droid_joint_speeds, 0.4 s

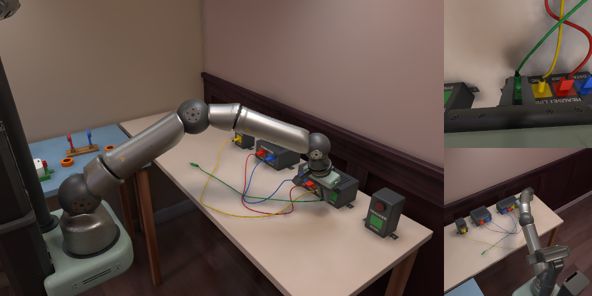R joints 11 57 -34 60 46 56 -48, 716 -310 53, 35 -1 -94, 3 100 0, 10. Torso joints 393. Camera -64 -844 698, 50 73 -46, 82 -57 -1

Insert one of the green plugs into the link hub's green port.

[0.03, 0.09, 0.00, -0.19, -0.01, 0.07, 0.09, 1.00, 0.000]
